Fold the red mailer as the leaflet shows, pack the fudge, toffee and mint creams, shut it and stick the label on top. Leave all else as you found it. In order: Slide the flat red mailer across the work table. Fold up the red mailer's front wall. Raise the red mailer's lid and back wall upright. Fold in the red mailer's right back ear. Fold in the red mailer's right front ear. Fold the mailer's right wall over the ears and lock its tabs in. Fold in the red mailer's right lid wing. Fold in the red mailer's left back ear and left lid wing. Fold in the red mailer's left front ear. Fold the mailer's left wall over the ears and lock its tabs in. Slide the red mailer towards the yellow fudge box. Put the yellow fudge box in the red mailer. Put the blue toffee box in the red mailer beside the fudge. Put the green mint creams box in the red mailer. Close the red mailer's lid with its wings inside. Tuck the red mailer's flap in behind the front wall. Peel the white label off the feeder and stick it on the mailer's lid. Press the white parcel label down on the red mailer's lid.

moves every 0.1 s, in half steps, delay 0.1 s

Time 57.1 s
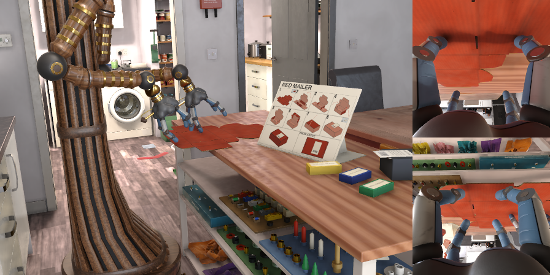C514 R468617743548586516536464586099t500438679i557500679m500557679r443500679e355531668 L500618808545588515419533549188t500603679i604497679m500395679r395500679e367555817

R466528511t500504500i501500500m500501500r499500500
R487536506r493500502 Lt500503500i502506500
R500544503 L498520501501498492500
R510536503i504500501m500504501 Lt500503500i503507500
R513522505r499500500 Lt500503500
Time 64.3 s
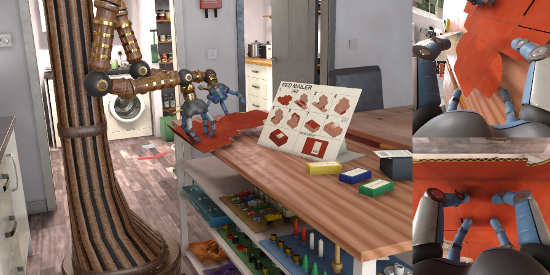C514 R491626757522597507541484590078t500450677i545500677m500548677r451500678e391553692 L525608820528553420407535491174t500597679i597500679m500403679r403500679e413554831

R503510500499500508500r497500501 L518496456
R504510502496498512500i507500502m500504501 L506488464503502493500
R504512502496498515500r497500501 L489472474506510481500
R503512500496500515500t500497502m500503501 L471462476510514473500
R503514500495500513500 L456462475514514471500
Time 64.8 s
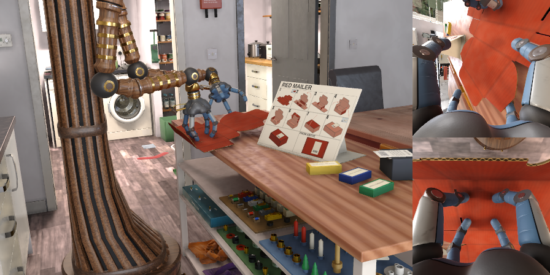C514 R492626758512599504543491590082t500449677i548500677m500550678r449499678e397555695 L526604811529554421410544497174t500597679i597500679m500403679r401500678e411554828

R502514499495498513500t500497501 L449466472515514470500
R502516499496498515500 L445470470516514471500r503500501
R500514500496500512500 L442476473515514472500r504500501
R499514498497500507500 L440478474515516472500
Rm500504501 L437484473516516471500r507500502
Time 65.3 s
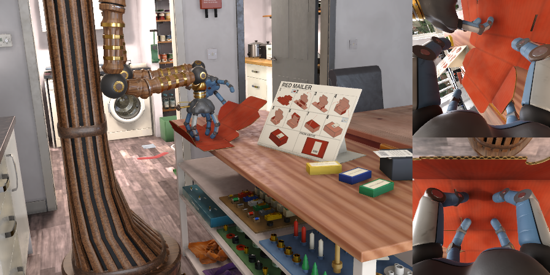C514 R493627758501600500543500590082t500448678i549499677m500550677r449499678e406556699 L512596805534557425426566516174t500597679i597500679m500403679r398500678e392557822

L436492472516516471500r509500502
L436498472516516474500r510500503
L436502474517518476500r511500503
L437508476517518476500r512500503
L439512477519518475500
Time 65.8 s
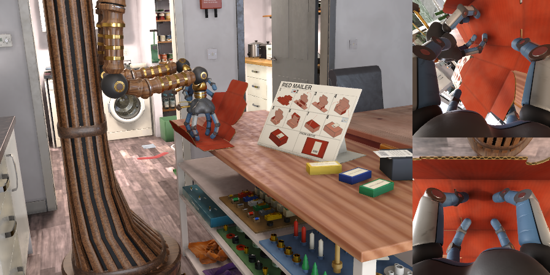C514 R493627758500600500543500590082t500449678i549499677m500550677r449499678e407556700 L497594799539560430447577536174t500597679i597500679m500403679r399500678e370555816

L441516478519518475500r510499502
L441524478518518477500r511499502
L442530480518520477500
L442530484519522479500
L449528490518520480500r508498502
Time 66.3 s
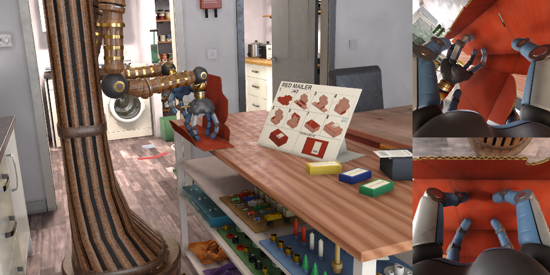C514 R493627758500600500543500590082t500449678i549499677m500550677r449499678e407556700 L481599795544562435473578557174t500597679i597500679m500403679r404501679e350550813

L461526493516518484500r506498502
L477528494510516486500r506498502
R500512497501500502500 L491532491501512484500
L503530490494510485500
L508520494486506488500r512499502
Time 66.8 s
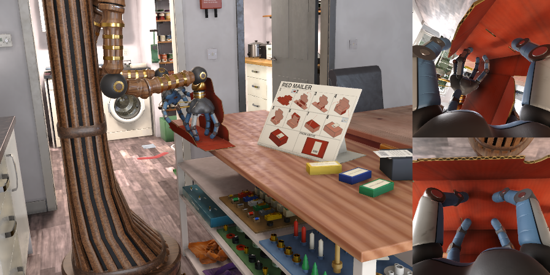C514 R492627758501600500542500591083t500448678i549498677m501550677r449500678e406556699 L473606794546560435497575567174t500597679i598499679m500403679r400500679e342547814

L516510501481502491500
L522504507480500492500i498500500r512500502
L527502510479500495500i498500500
L529498514479498498500
L522496511484496499500i497500500r501501500
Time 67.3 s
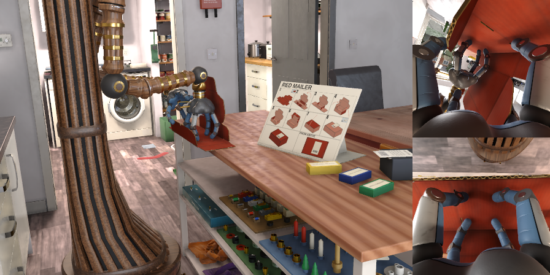C514 R492627758500600500542500591083t500448678i549498677m501551677r449500678e406556700 L478607795549545426505584554174t500597679i599500678m500403679r410499680e348549815

L512498506492498499500t500501500r499501500
Li496500501r497501499
Li494499502r497501499
Lt500502500r496500499
Li493499502
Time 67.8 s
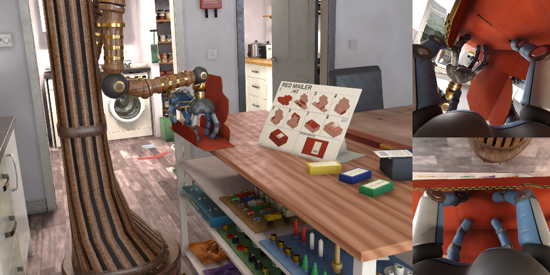C514 R492627758500600500543500590083t500448678i549498677m501551677r450500678e407556700 L481606797550539423505588547173t500596679i600501678m500403679r407500680e352551815

Li492499502r497500500
L502502499r497500500
Li491499502
L503502498t500503499i491499502
hold
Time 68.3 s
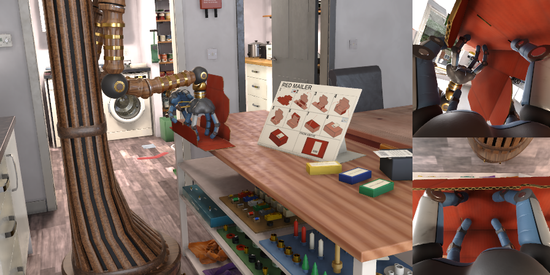C514 R493627758500600500543500590083t500448678i550498677m501551677r450499678e407556700 L481606797550539423505588548173t500596679i600500678m500403679r402500679e352551815

Lt500504499i490499502
hold
Lt500505499i489499502
L500506497500498500500
L498514497500496500500i489499502
R501498494 L497522495t500506499i488500502r501499500
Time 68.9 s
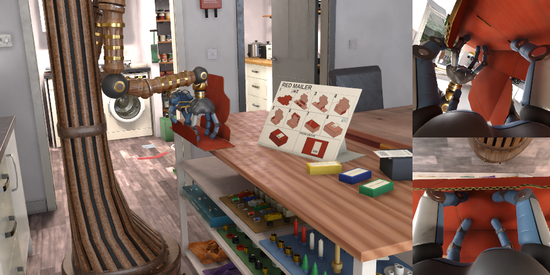C514 R493627758500600500543500591083t500448678i550498677m501550677r450499678e407556700 L481607797551539423505587548172t500595679i599499678m500403679r402500679e352551815

R506478488500498500500 L495528493498496501500
R514468478504496502500 L496526491t500513498i490504502
R517476468510498503500t500498500i502501500m500502500r498500500 L496520491496498501500t500518497i494504501
R518488456519500506500 L496516491494498502500t500522497i497504501r502500500
R523496442530500511500t500499500i502500500 Lt500525496i499504501
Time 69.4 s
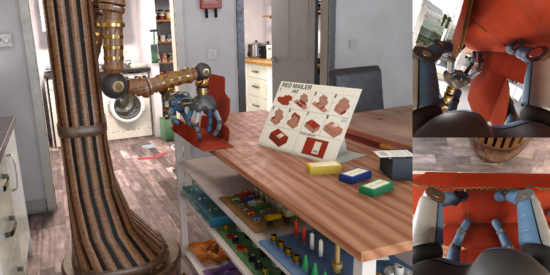C514 R495622753498600505541496591089t500445679i553500679m500554678r446500679e407556700 L481609797553541426504586550162t500585680i591498680m500403679r402499679e350550815

R529498433534500513500t500505500i494500500m500495500r506500500 Lt500527495i501504500r502501500
R531498429532500511500t500511500i488500500m500489500r512500500 Lt500529494i501504500
R533496425527500510500t500511500i488500500m500489500r512500500 Lt500531493i502503500
R535496421519500509500t500511500i488500500m500489500r512500500 Lt500534492i502502500
R537494427512502506500t500504500i495500500m500491500r505500500 Lt500535492i502501500
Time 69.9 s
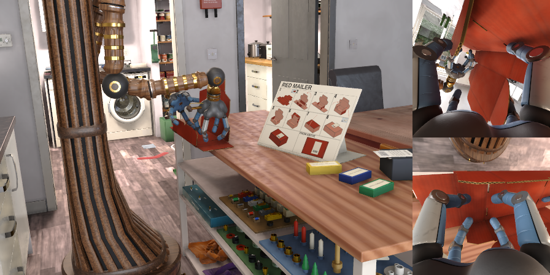C514 R503620735488594532542475587069t500456679i543500679m500545678r457500679e408556700 L481609797553541426504587550163t500586680i594501680m500403679r403501678e350550814

R538494436507506503500t500504500i495500500m500496500r505500500 L494518492t500537491r502499501
R539496451508512501500t500501500i499500500m500499500r501500500 Lt500539489i500500499
R540496467512516504500t500508497i488500495m500490496r512500495 Lt500540488r502498501
R545500483513518505500t500501500i499500500m500499500r501500500 Lt500540488
R552502500510514503500t500505498i492500497m500492497r508500497 Lt500541487r502497500
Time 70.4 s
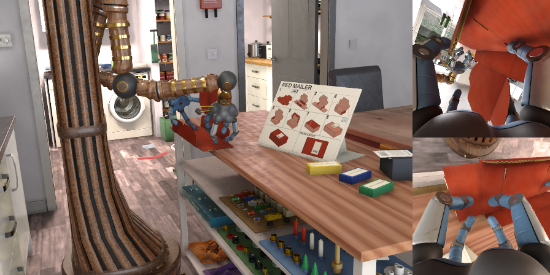C514 R514619721488589544551467579050t500464677i533500677m500534677r467500677e418557701 L481608797554540426504587550165t500588680i598502678m500403679r403502679e350550814

R555502512508510501500t500513495i481500492m500481492r519500492 Lt500542487i498499501
R552502515508510501500t500499501i500500501m500500501r500500501 Lt500543486
R537502518507510503500i511500504m500509504r490500504 Lt500544485i497498501r502496501
R516502523506508501500t500492504m500513506 Lt500545484
R499502530507506500500 Lt500546484r502497501
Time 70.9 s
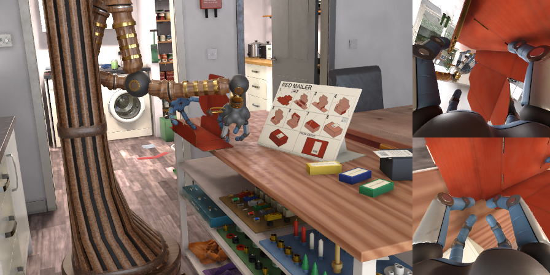C514 R526620725490585553560463571049t500465678i532500677m500533677r468500677e430556702 L481608797554540426504587550166t500589680i599501678m500403679r402500679e350550814

R487502536507506500500r497500501 Li496499501
R481500533504506499500i501500501 Lt500545484
R478500518503504500500 Lt500546484
R469500505 Li496499501
R458500493502500499500
